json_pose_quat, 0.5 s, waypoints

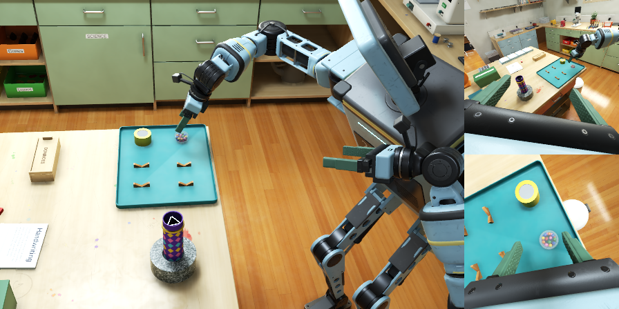R 481 -544 93, 35 -26 -90, -59 -81 0, 74. L 431 95 409, 47 -82 -32, -87 -36 -35, 110. Camera 1092 644 1091, -44 -63 -65, -85 52 6
{"right": {"position": [0.481, -0.544, 0.093], "rotation": [0.070, 0.927, -0.304, 0.209], "gripper": 0.074}, "left": {"position": [0.431, 0.095, 0.409], "rotation": [0.193, 0.614, -0.531, 0.551], "gripper": 0.110}}

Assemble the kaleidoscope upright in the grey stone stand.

{"right": {"position": [0.474, -0.555, 0.088], "rotation": [0.073, 0.927, -0.308, 0.200]}, "left": {"position": [0.432, 0.095, 0.409]}}
